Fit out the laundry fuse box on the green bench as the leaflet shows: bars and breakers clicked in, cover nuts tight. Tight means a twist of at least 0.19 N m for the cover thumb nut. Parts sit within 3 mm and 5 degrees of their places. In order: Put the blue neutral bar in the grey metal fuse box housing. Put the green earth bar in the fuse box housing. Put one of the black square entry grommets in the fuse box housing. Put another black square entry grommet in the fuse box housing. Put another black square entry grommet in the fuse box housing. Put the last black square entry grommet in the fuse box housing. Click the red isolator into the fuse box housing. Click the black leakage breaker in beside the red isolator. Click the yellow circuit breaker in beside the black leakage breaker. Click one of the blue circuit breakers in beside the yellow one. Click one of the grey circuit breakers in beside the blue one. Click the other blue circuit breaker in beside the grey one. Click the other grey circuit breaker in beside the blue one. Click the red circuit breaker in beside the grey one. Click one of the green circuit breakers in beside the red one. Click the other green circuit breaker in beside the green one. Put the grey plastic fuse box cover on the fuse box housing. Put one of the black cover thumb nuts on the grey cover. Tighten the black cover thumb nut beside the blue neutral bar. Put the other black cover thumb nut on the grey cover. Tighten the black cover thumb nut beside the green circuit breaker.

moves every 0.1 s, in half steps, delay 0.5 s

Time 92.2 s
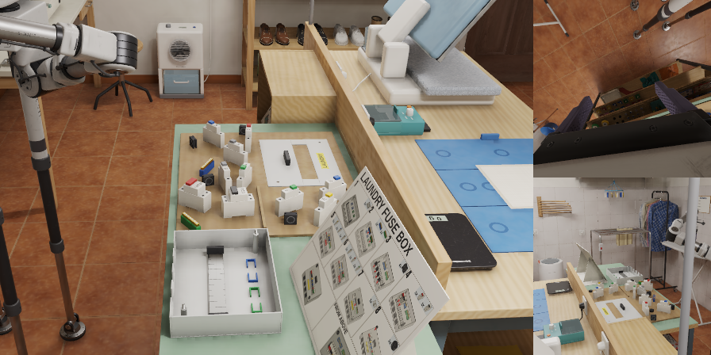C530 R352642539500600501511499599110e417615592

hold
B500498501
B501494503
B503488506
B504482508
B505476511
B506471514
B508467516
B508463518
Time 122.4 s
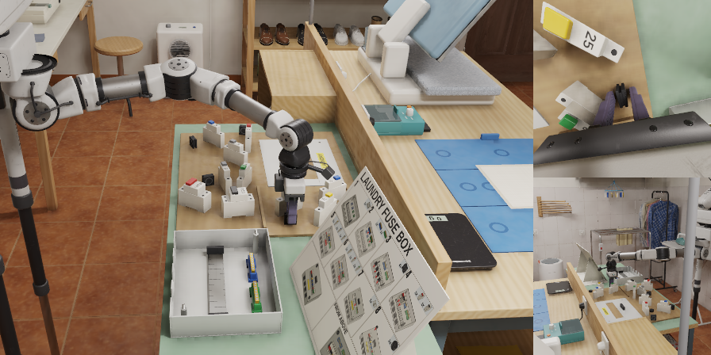C530 R522714571500600500506500400027e449641622

hold
hold
hold
hold
R500482500
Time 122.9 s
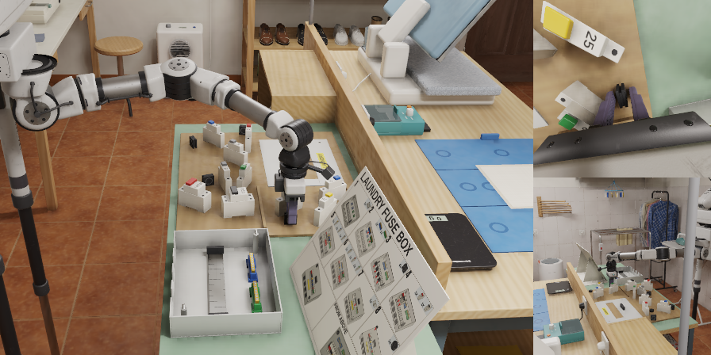C530 R522714571500600500506500400014e449641622

R500462500
R498426500
R498400498
R491392491500504500500
R480406476500510500500
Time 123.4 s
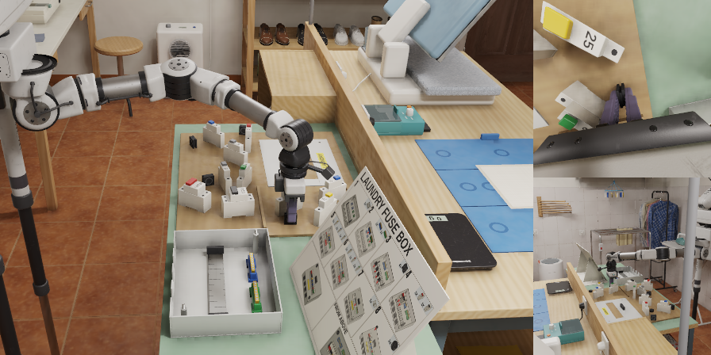C530 R522713571500600500506500400012e449640622

R459440448502522498500
R438472417502536496500
R422494399499552494500
R415500389497562492500
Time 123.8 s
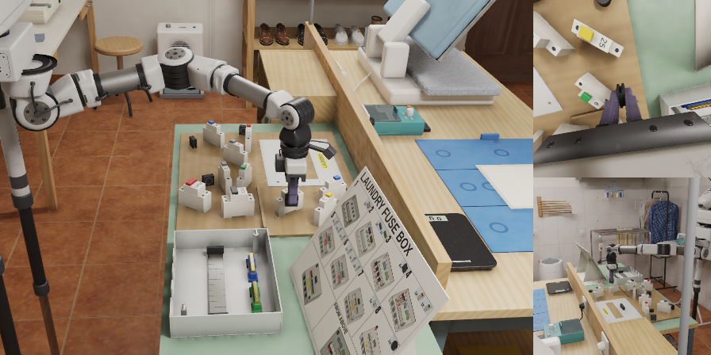C530 R522694570500600500505500400012e447631622

R413502386497566492500
R411500384495566492500
R411500384495566494500
R411500384493568495500
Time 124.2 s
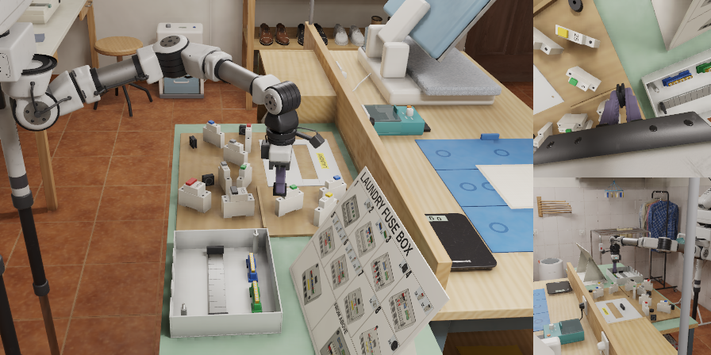C530 R510686555504600500481500402012e446625621

R411500384493568495500
R411502384491566495500
R409500384492564497500
R411504386492562497500
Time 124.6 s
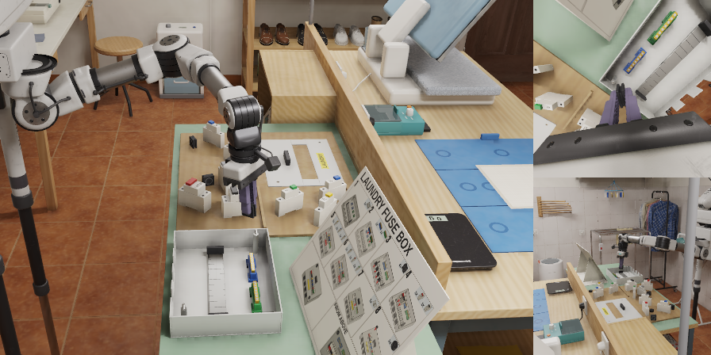C530 R492686531508600494437500422012e447624616

R420520399492552499500
R434542418494538499500
R459558448496522500500
R479560474498510500500
